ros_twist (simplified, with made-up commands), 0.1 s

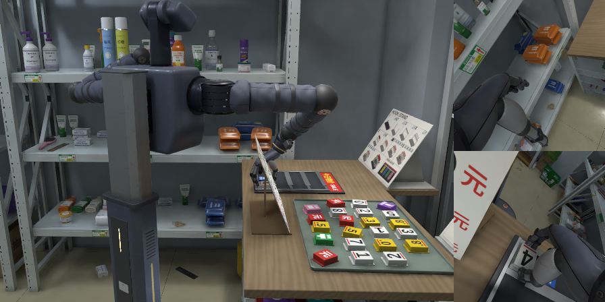R 398 -207 36, 2 -6 -100, -55 83 -6, 42, tips 15 20 124, 23 77 125, 7 77 125, -10 42 56, -22 42 51. L 384 325 329, 0 0 -100, -100 0 0, 96, tips 15 12 123, 21 -106 124, 4 -106 125, -12 -107 122, -28 -104 102. Base. Camera -928 -967 571, 79 56 -26, 58 -81 0

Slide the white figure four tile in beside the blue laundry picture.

right_twist: {linear: {x: -0.001, y: -0.002, z: -0.013}, angular: {x: 0.18, y: 0.12, z: 0.01}}
right_gripper: {position: 0.027}
right_thumb: {thumb_x: 0.000, thumb_y: 0.000, thumb_z: 0.000}
right_index: {index_x: 0.000, index_y: 0.000, index_z: 0.000}
right_middle: {middle_x: 0.000, middle_y: 0.000, middle_z: 0.000}
right_ring: {ring_x: 0.000, ring_y: 0.000, ring_z: 0.000}
right_little: {little_x: 0.000, little_y: 0.000, little_z: 0.000}
left_twist: {linear: {x: 0.000, y: 0.000, z: 0.000}, angular: {x: 0.00, y: 0.00, z: 0.00}}
left_gripper: {position: 0.096}
left_thumb: {thumb_x: 0.000, thumb_y: 0.000, thumb_z: 0.000}
left_index: {index_x: 0.000, index_y: 0.000, index_z: 0.000}
left_middle: {middle_x: 0.000, middle_y: 0.000, middle_z: 0.000}
left_ring: {ring_x: 0.000, ring_y: 0.000, ring_z: 0.000}
left_little: {little_x: 0.000, little_y: 0.000, little_z: 0.000}
cmd_vel: {linear: {x: 0.000, y: 0.000}, angular: {z: 0.00}}
